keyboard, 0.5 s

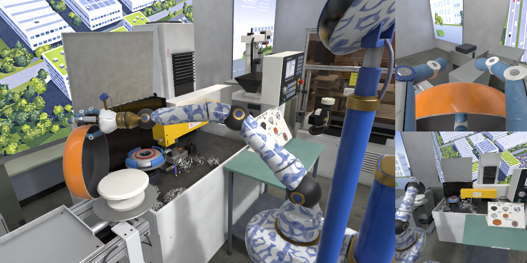R -445 279 805, -100 0 -5, -4 50 87, 47, tips 0 -32 146, 28 16 146, -27 15 146. Base. Camera 947, -1 38 93, 100 4 0

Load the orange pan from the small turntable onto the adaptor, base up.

> a37 r15 s3 x16 middle 0 0 1
